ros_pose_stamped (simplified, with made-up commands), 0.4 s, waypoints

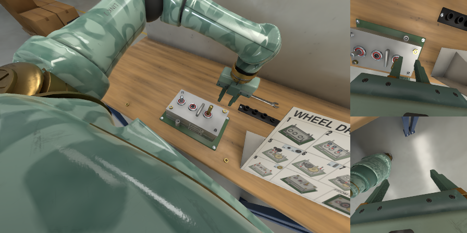R 120 -527 129, 0 -1 -100, 1 -100 1, 110. L 449 73 173, 0 1 -100, 17 -99 -1, 32. Base. Head 40 60. Camera 106 42 539, 38 32 -87, 64 -77 0
right_pose: {position: {x: 0.1203, y: -0.5267, z: 0.1295}, orientation: {x: 1.000, y: 0.003, z: -0.001, w: 0.004}}
right_gripper: {position: 0.1100}
left_pose: {position: {x: 0.4494, y: 0.0730, z: 0.1734}, orientation: {x: -0.996, y: -0.085, z: 0.001, w: 0.005}}
left_gripper: {position: 0.0315}
base: {forward: 0.0000, left: 0.0000, turn_left: 0.000}
head: {pan: 0.699, tilt: 1.050}

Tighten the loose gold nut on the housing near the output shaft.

right_pose: {position: {x: 0.1205, y: -0.5265, z: 0.1291}, orientation: {x: 1.000, y: 0.003, z: -0.001, w: 0.004}}
left_pose: {position: {x: 0.4613, y: 0.0537, z: 0.1379}, orientation: {x: -0.948, y: -0.320, z: -0.001, w: 0.003}}
base: {forward: 0.0005, left: 0.0003, turn_left: 0.000}
